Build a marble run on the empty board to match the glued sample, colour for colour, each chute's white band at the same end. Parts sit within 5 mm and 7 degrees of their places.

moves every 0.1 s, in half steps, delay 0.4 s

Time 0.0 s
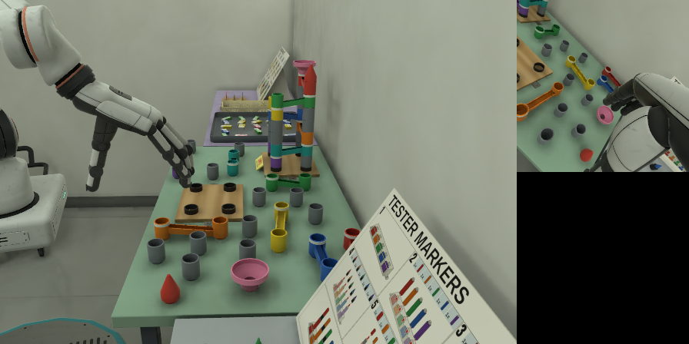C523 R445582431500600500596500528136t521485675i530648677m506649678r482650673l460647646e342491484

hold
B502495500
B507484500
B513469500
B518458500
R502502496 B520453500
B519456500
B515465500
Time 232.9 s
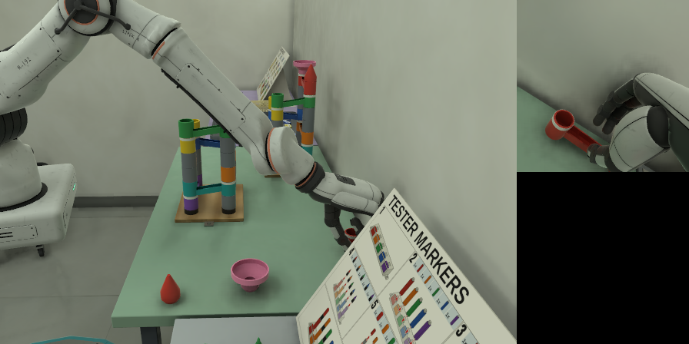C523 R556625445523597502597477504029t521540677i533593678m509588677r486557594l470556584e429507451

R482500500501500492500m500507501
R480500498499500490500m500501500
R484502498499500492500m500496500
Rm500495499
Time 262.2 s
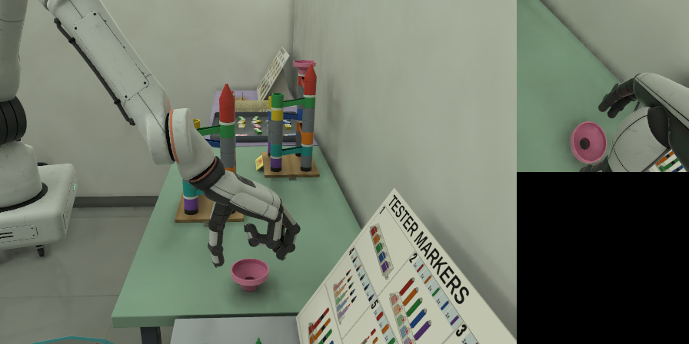C523 R497620426500600500596500530101t521505677i534627678m509627678r486557594l470556584e400485443

R498522500t500504500i500495500m500495500
R498514500t500504500i500495500m500495500
R500506500t500504500i500495500m500495500
Rt500504500i500495500m500495500
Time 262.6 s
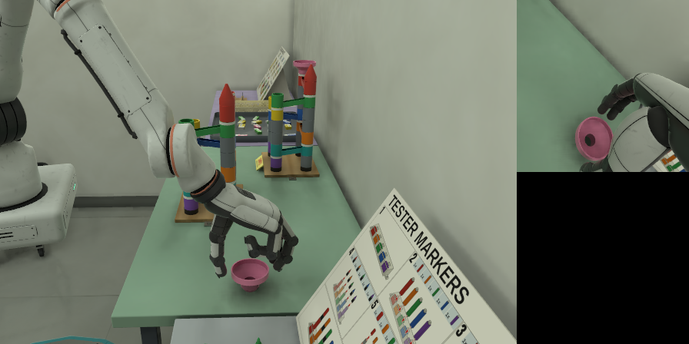C523 R497627426500600500595500530087t522511677i534619678m509621678r486557594l470556584e404487441

Rt500504500i500495500m500495500
Rt500504500i500495500m500495500
Rt500504500i500495500m500495500
Rt500499500i500501500m500495500
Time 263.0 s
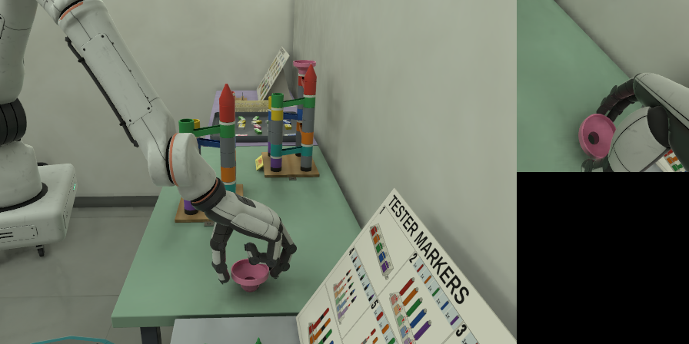C523 R497630426500600500595500530077t522516677i534613678m509615678r486557594l470556584e405488441

Rt500501500i499500500m500499500
Rt500507500i499497500m500498499r500500499l500500499
Rt500514499i500494499m500496498r500500496l500500496
Rt501517498i500492499m500493498l501500496
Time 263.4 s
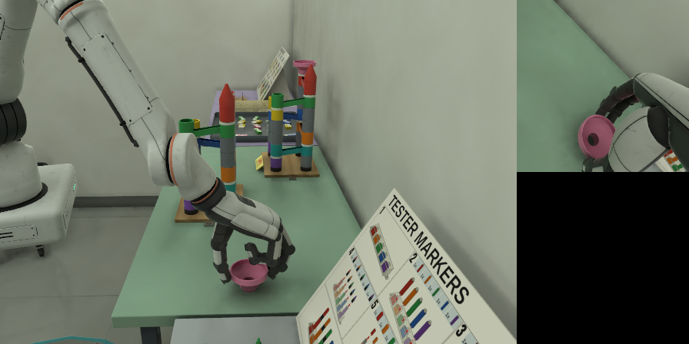C523 R497630426500600499595500530070t521518677i534609678m508609678r486557594l470556584e405488441

Rr500500496l501501496
Rt501516498i499491499m500492498r500500496l501501496
Rr500500496
Rr500501496l500501497
R498496502m500492499r499501496l500501497
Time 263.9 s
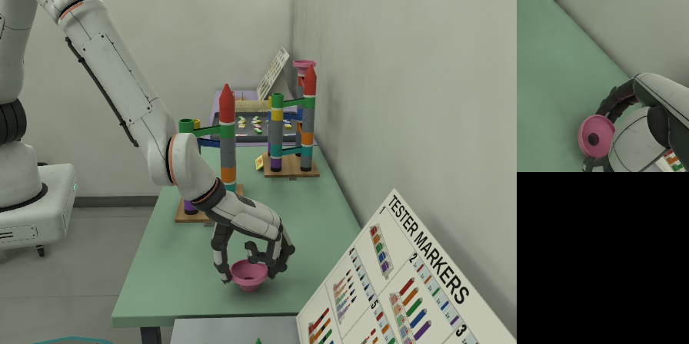C523 R497630426500600499595500530067t521520677i534609678m509608678r486557590l470556581e405488441

R498482502
R498462502r499501496l500501497
R503440512
R507426527
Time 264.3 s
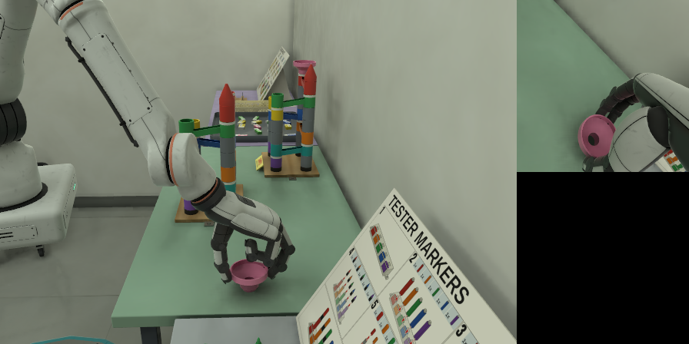C523 R497630426500600499595500530067t521520677i534609678m509608677r486558585l470557576e405488441

R512416539r500502499l500501499
R518412548502500502500
R521412554
R521414558r500502499
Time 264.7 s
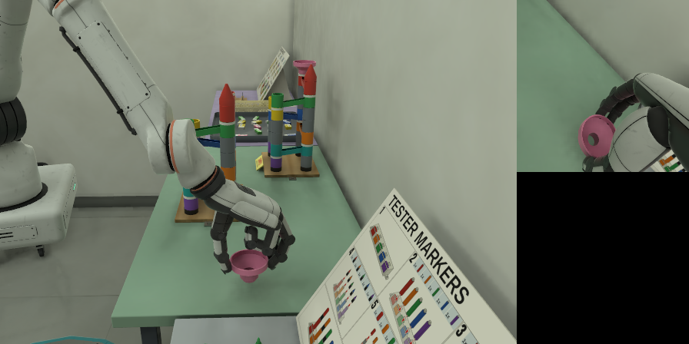C523 R498622427501600499595500530067t521520677i534609678m509608678r486558581l469558573e401485443

R520416560
R522416560
R518420562
R518420564
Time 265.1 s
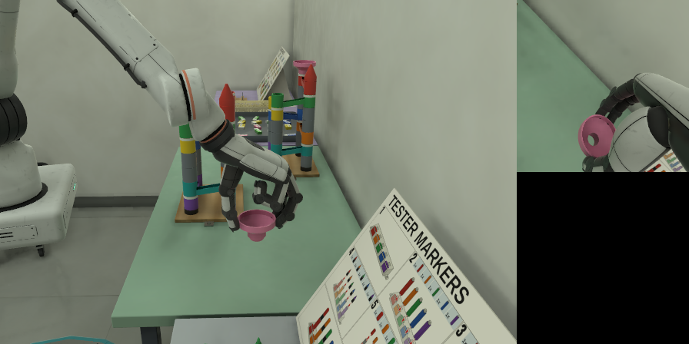C523 R502601438500600500595500530067t521520677i534609678m509608678r486560580l469559572e390479452

R514422566
R511422569
R505424571502500502500
R503426575
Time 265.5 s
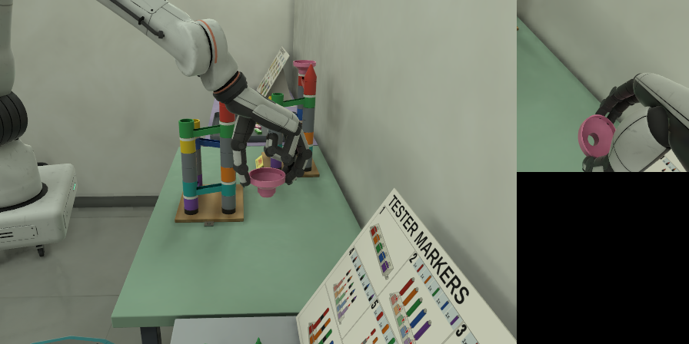C523 R507583452500600500595500530067t521520677i534609678m509608678r486561579l469559572e384477457

R499430578
R494434580
R490438581
R486440583
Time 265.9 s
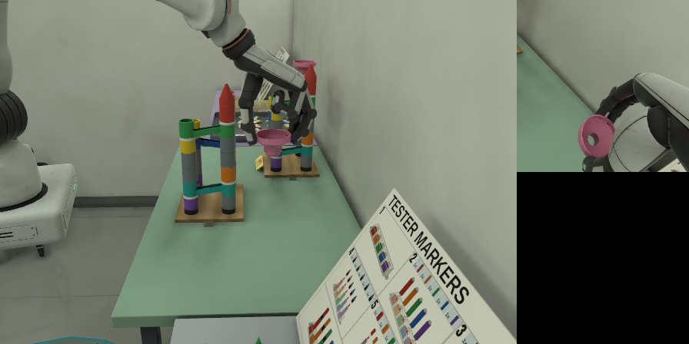C523 R509567467499600500595501530067t521520677i534609678m509608678r486561579l469559572e380476461

R482444587
R478450586
R469456590t502516498
R463462589
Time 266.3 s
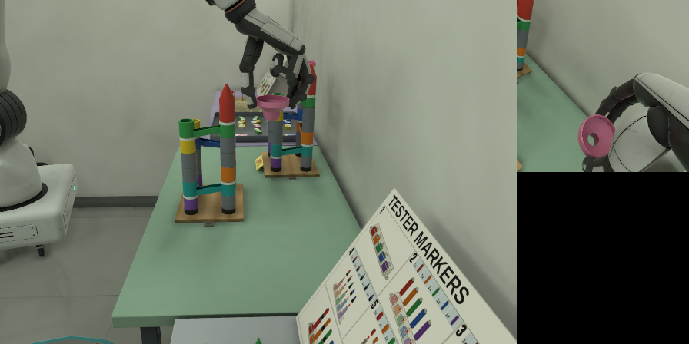C523 R508553485499600500595501530067t521520677i534609678m509608678r486561579l469559572e376475463

R456474586502500502500
R449482588
R442494585
R436506580
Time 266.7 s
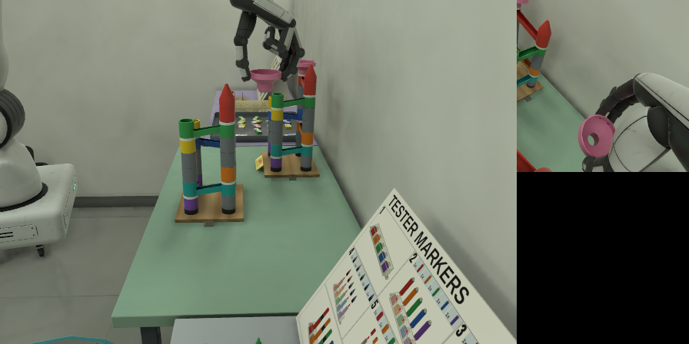C523 R504543503499600500595501530067t521520676i534609678m509608678r486561579l469559572e374475465

R439518571
R446522563
R457530548
R471534531
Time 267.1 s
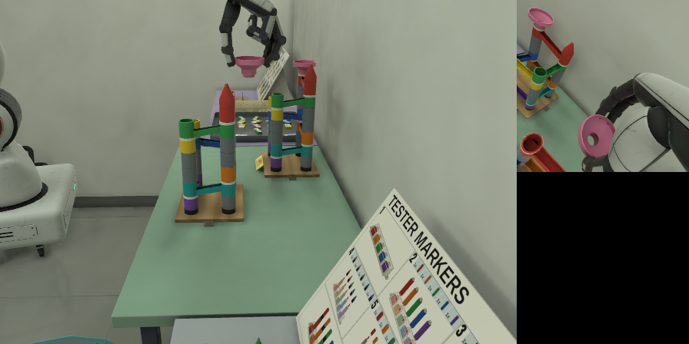C523 R492540524499600500596501529067t522520676i534609678m509608678r486561579l469559572e368474466

R485532515
R494524503
R498512498
hold
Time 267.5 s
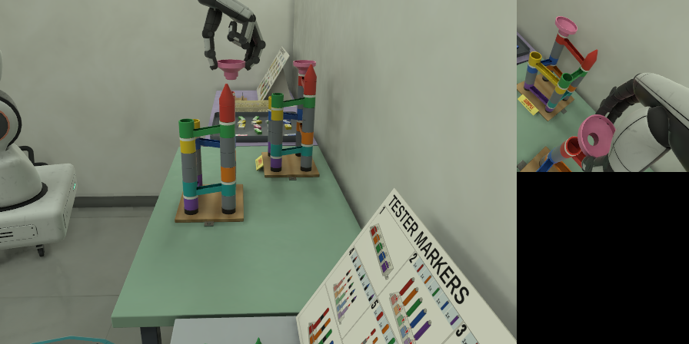C523 R481546537499600500595501530067t522520676i534609678m509608678r486561579l469559572e366474465

R500498498502500500500
hold
hold
hold
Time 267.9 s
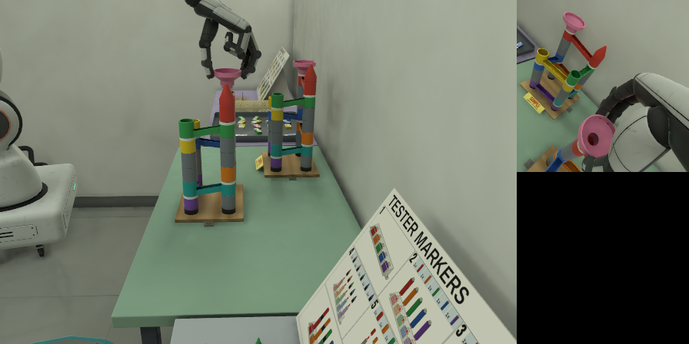C523 R480551539498600501595502530067t522520676i534609678m509608678r486561579l469559572e367474466

hold
R498498496
R499498494
hold
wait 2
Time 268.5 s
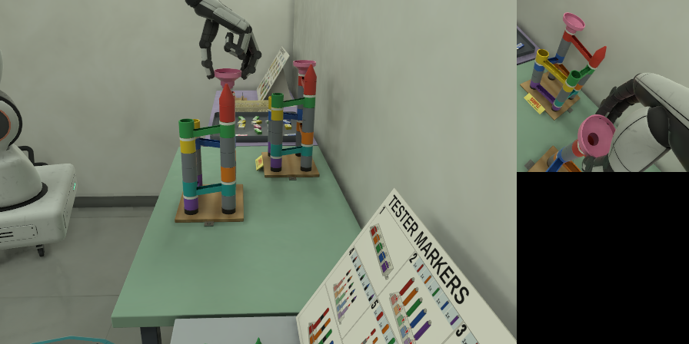C523 R480550539498600501595501530067t522520676i534609678m509608678r486561579l469559572e366474466

R500504498498500498500
R500508498496500496500
R498510498
R498508498
R498508498
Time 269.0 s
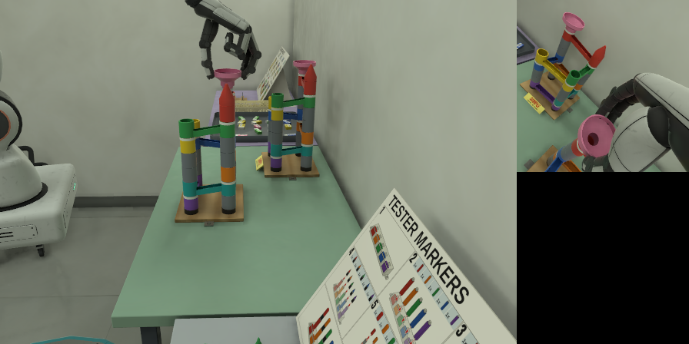C523 R480550538498600501595501530067t522520676i534609678m509608678r486561579l469559572e366474465

R498510498
R498510498
R498508500
R498506500
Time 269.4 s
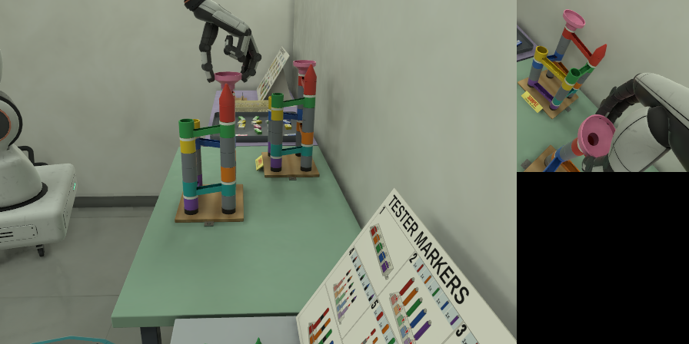C523 R481553538500600500595500530067t522520676i534609678m509608678r486561579l469559572e366474466

R498504498
hold
hold
R500500498t500508499i499496499m500496499
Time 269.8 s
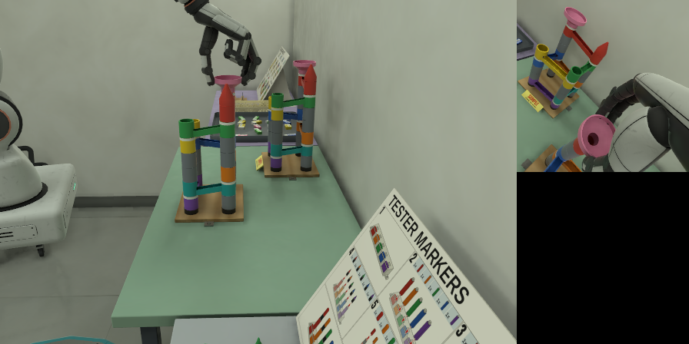C523 R480555539500600500595500530067t522520676i534609678m509608678r486561579l469559572e367474466

Rt500499500i500499500m500499500
Ri500501500m500501500
Rt500499500i500502500m500502500
Rt500499500i500503500m500503500
Rt500498500i500503500m500503500
Rt500493500i500509500m500510500r500498505l501498504
Rt500494500m500510500l500498504
Rt500497500i500506500m500507500r500497509l501497508
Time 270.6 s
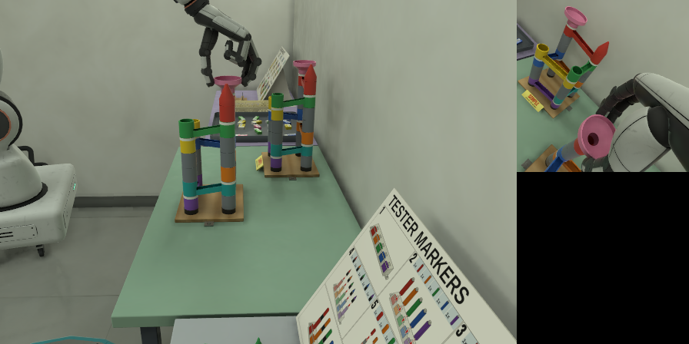C523 R480556539500600500595500530072t522517676i534611678m509610678r486561579l469559572e367474466

Rr500499506l500499505
Rr500500505l500500504
Rt499501500r500500503l501500502
Rr500500503l501500502
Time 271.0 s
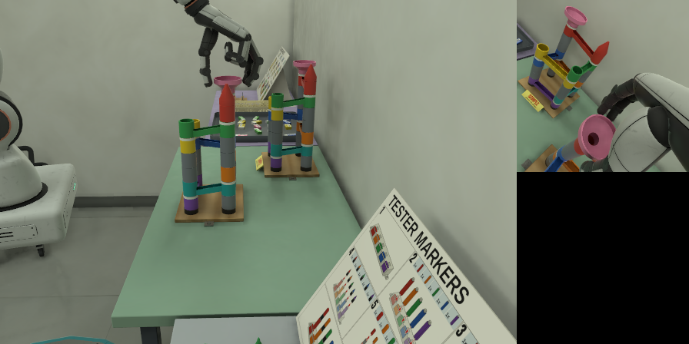C523 R480556539500600500595500530087t522511676i534620678m509620678r486559585l469557577e367474466

R498486498t499500500i500501500l501500502
R498466498t500499500r500499502l500500502
R498446502
R497432508r500499501l501499501
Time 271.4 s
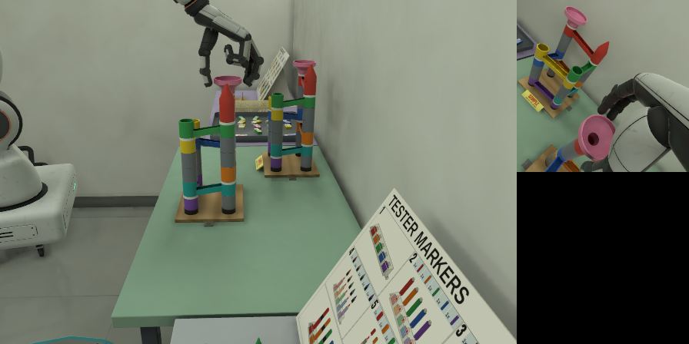C523 R480556539500600500595500530087t521512676i534620678m509621678r486558591l470556582e367474466

R491434527l501499501
R485446557
R479460576
R478466580
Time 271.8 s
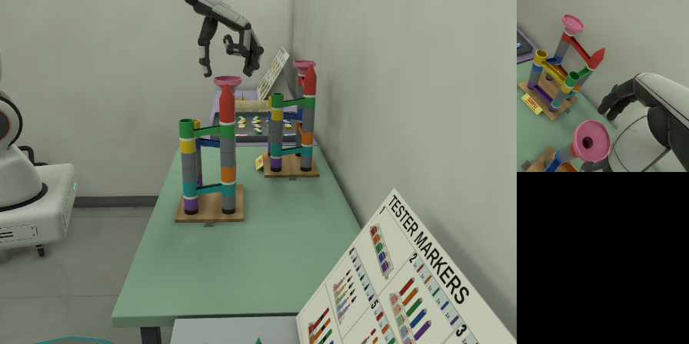C523 R480547539500600500595500530088t521512676i534621678m509621678r486557593l469556584e366474465

R479468572
R482472561
R486480543
R491486527
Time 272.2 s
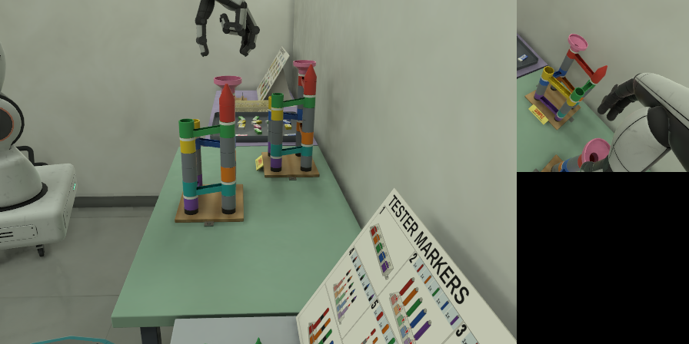C523 R477536552500600500596500530088t521512676i534621678m509621678r486557594l470555585e369474469

R495490512
hold
R498498498
hold
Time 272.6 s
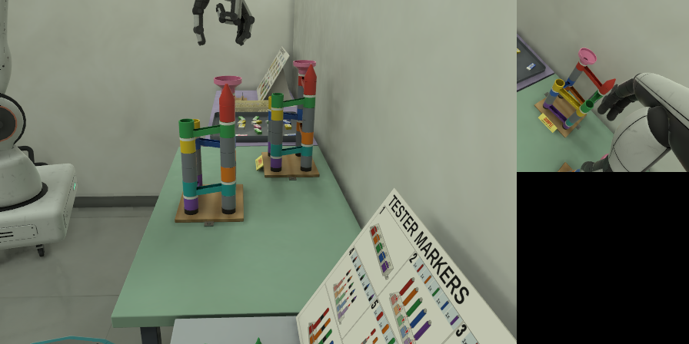C523 R474531565500600499596500530088t521512676i534621678m509621678r486557594l470555585e373475475

hold
hold
hold
hold
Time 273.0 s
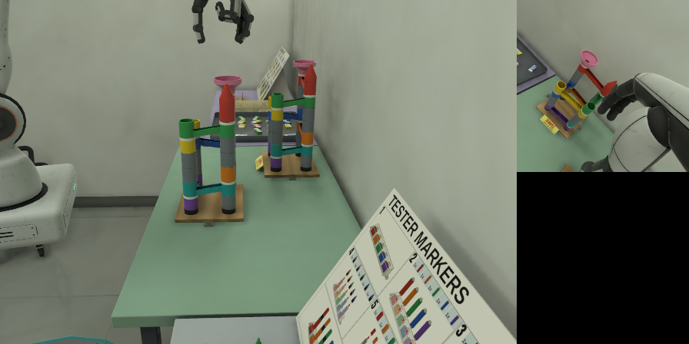C523 R473530566500600500595500530088t521512676i534621678m509621678r486557594l470555585e374476476

hold
hold
hold
hold
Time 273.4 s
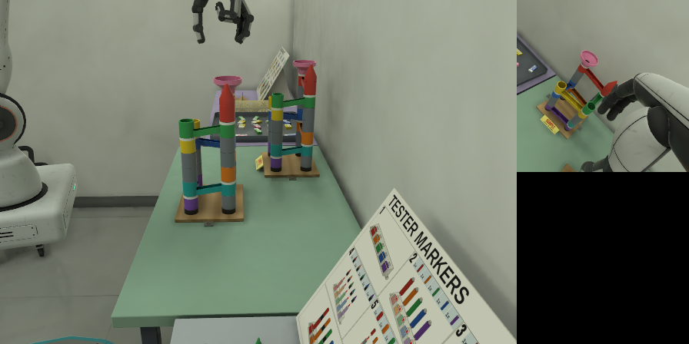C523 R473530566500600500595500530088t521512676i534621678m509621678r486557594l470555585e374476476

done
